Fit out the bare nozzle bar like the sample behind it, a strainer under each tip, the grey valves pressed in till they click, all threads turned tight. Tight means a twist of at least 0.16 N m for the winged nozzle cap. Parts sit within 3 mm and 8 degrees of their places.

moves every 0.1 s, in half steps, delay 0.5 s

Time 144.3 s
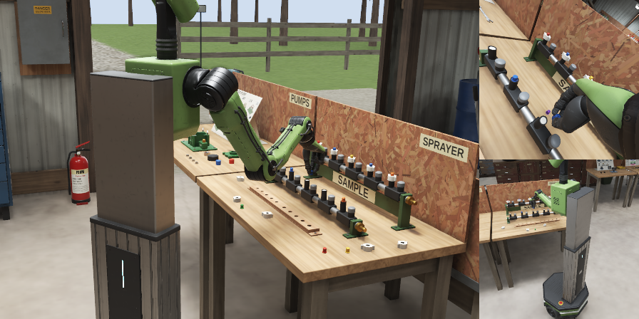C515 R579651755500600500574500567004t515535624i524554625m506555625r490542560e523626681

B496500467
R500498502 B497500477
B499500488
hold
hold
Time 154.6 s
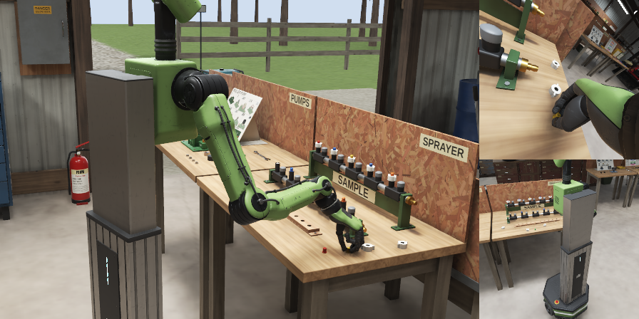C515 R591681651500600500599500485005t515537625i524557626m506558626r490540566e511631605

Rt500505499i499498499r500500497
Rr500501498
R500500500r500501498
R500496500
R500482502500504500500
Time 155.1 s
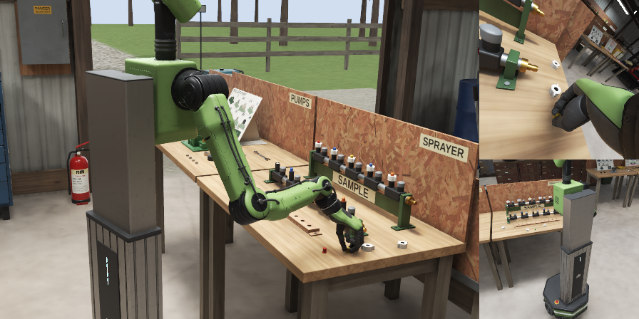C515 R591681651500600500599500485003t515538625i524555625m506558626r490540564e511631605

R499462506500508500500
R495440519
R493428537500500500500
R490434559500486500500
R486450573500474500500
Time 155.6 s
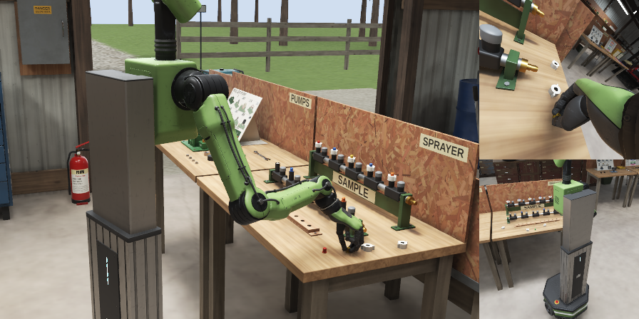C515 R591680651500600500599500484004t515537625i524555625m506558626r490541561e511630605

R485466581500468500500
R486478583500466500500
R484484585500464500500t499505498i500499499m500496498r500500499
R483484586500464500500
R483484588500464500500
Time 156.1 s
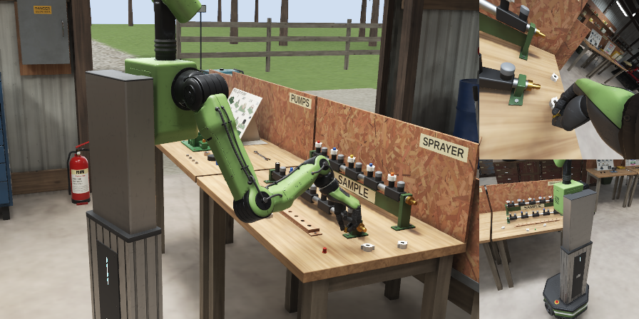C515 R589664662500600500600500491004t515537625i524555625m506558626r490541561e514631611

R484484591500466500500
R481482594500466500500
R481482596500466500500
R480482598500466500500
R479480602500466500500
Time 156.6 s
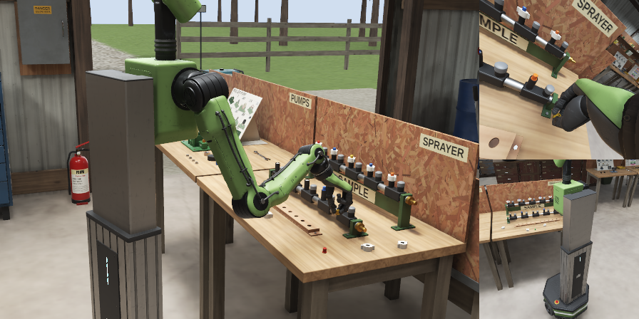C515 R585659684500600500597500523004t515537624i524555625m506558626r490541560e513635628

R479480604500466500500
R480480606500466500500
R480480606500466500500
R478478606502468500500
R479480604502470500500t498506499
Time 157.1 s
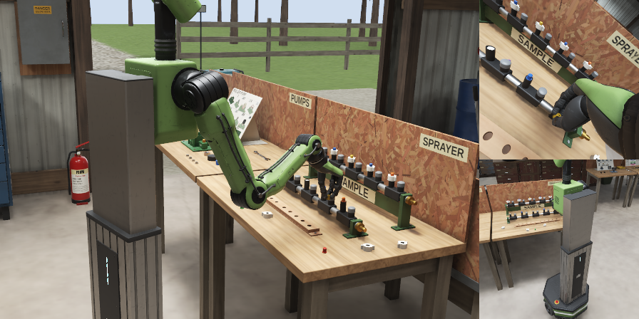C515 R581654709500600500585500552004t515537624i524555625m506558626r490541560e511634650

R479480604502472500500i499498500m499495498
R478484606502472499500t499506498r500500499
R479492604500474498500
R481512588500480500500
R486530567502488500500
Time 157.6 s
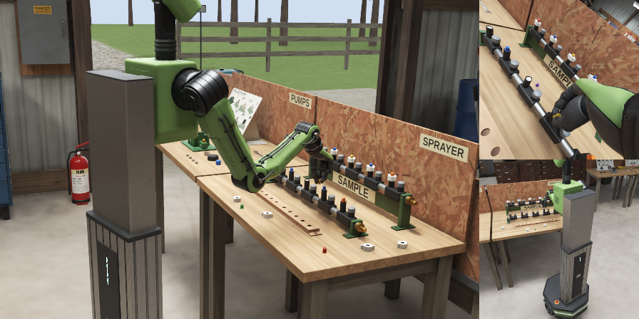C515 R576649737500600500566501575004t515537625i524555625m506558626r490541560e512626671

R491538539502494500500
R496532516
R500520502
hold
hold
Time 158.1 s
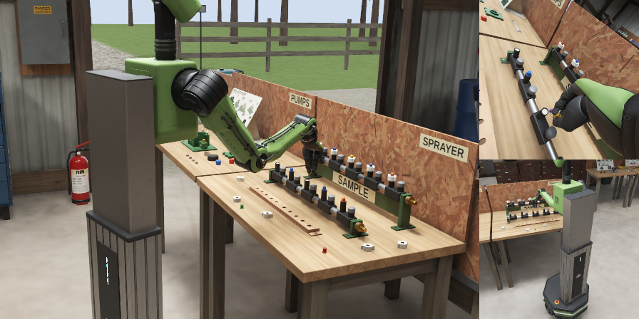C515 R571650761500600499550501587003t514537624i523555625m506557626r490541559e514615686

R500500500
hold
hold
R496504507500498500500
R495510513
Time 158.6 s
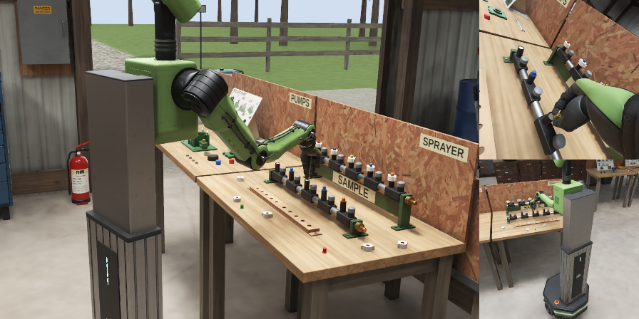C515 R571654763500600500549500587003t514537624i523555625m506557626r490541559e513615686

R495512511500498500500
R497512505
R500508502
R500506500
hold
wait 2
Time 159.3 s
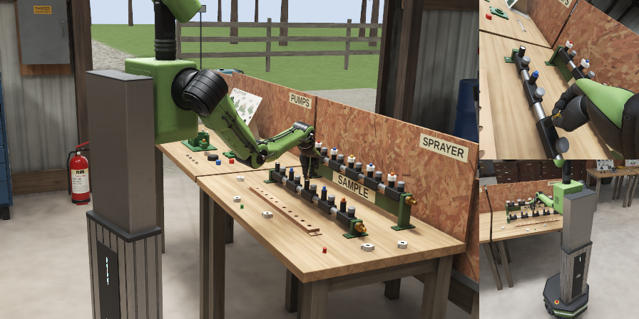C515 R570657765500600500548500588003t514537624i523555625m506557626r490541559e513614687

Rt500503499i500499500m500498499
Rt500501500i500499500m500499500
Rt500499500i500502500m500502500
Rt500497500i500503500m500503500
Rt500496500i500505500m500504500
Rt500495500i500506500m500505500r500500502
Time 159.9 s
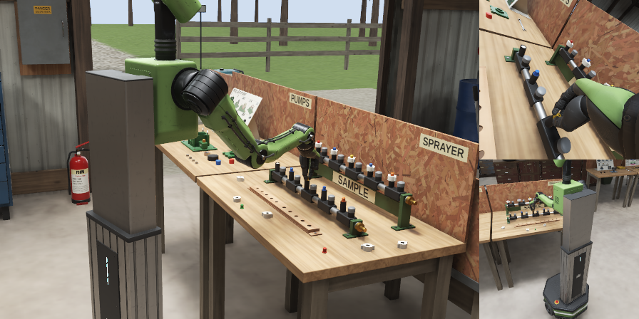C515 R570657765500600500548500588003t514537624i523555625m506557626r490541559e514614687

Rm500502500r500499504
Rt501498500r500499505
Rm501500500r500499504
hold
hold
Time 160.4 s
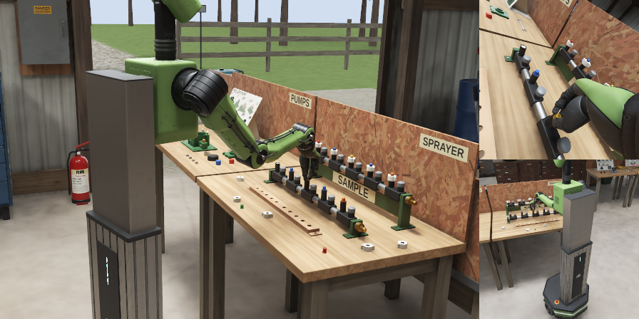C515 R570658765500600500548500588011t514533625i524558625m506561626r490541559e513614687

Rr500500501
hold
hold
R500482500t500499500i500502500m500501500
R501466496
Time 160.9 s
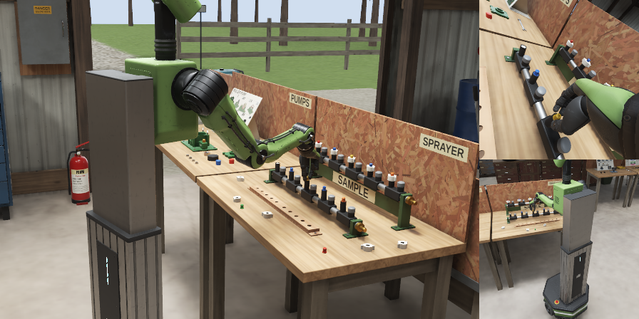C515 R570658765500600500548500588016t515531625i524562625m507563626r490540566e513614687

R501462480500502500500
R499474454500506500500
R499492426500512500500
R500506405500516500500
R501516395500520500500
R501520393498522500500
R501522393498524501500
